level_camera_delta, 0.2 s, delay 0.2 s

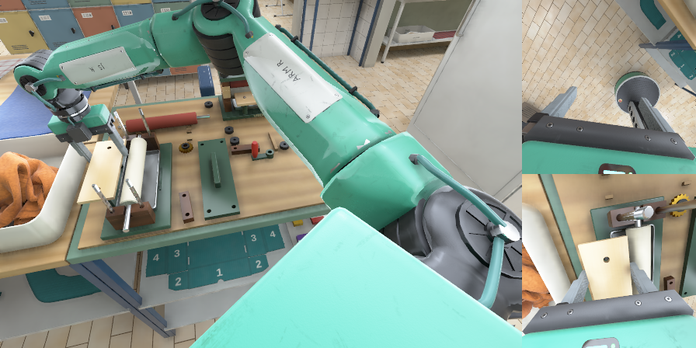R -383 436 469, 10 99 2, 97 -11 23, 71. L -595 234 -112, 0 100 0, 72 0 69, 110. Base. Head -44 47. Camera 533, 0 73 68, 100 0 0

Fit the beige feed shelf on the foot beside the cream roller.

R500509499500500500490 L500500500 B500500500
